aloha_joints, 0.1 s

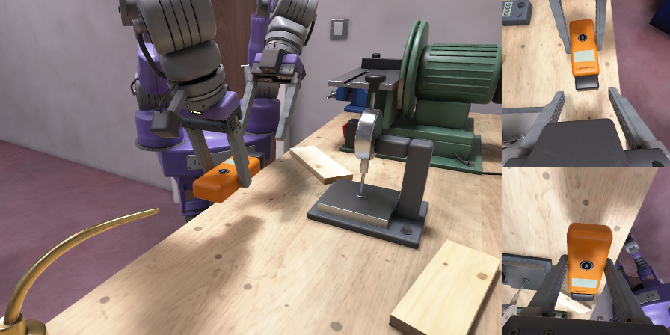R joints 3 48 85 15 99 -133, 608 -152 114, -22 27 -94, -76 -65 -1, 51. L joints -17 12 105 20 57 -41, 537 -66 154, 36 -44 -82, -77 -64 0, 66. Torso joints 322. Camera 1059 -289 328, -86 33 -39, 37 93 -2
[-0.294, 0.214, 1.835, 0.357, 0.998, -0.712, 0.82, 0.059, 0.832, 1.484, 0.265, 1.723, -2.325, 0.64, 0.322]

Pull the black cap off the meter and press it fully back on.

[-0.294, 0.212, 1.835, 0.357, 0.997, -0.712, 0.82, 0.059, 0.832, 1.475, 0.266, 1.724, -2.325, 0.52, 0.322]
